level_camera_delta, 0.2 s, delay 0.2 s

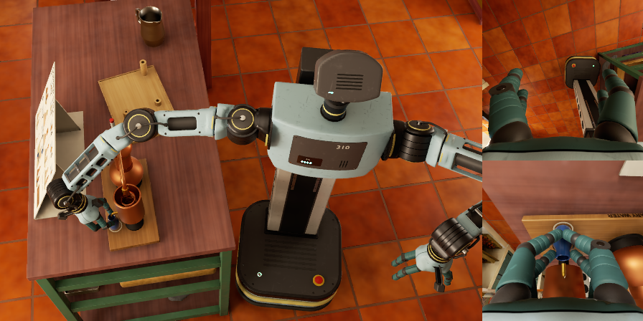R -363 1606 770, 40 91 8, -21 0 98, 0, tips 19 -6 131, 19 7 131, -19 19 131, -19 -18 131. L 516 1355 515, 0 100 0, -100 0 9, 112, tips 19 66 131, 19 -66 131, -19 -66 131, -19 66 131. Base. Camera 2445, 3 85 53, 100 -4 0

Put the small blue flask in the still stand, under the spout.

R500504501500500500500t500501499i500497498m500497499r500504499 L500500500 B500500500
